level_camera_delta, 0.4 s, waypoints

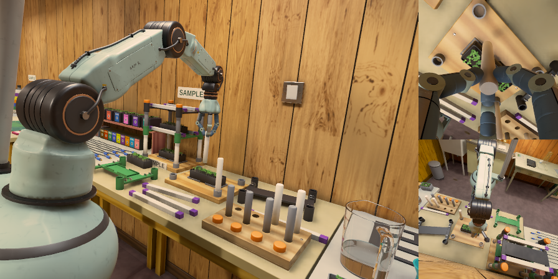R 7 191 1111, 0 100 0, 92 0 -40, 14, tips 0 -14 145, 13 7 145, -14 7 145. Base. Camera 401, 1 19 98, 100 -8 0

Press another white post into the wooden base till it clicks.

R475515554501500500503t500524485i469483474m531484475 B500500500
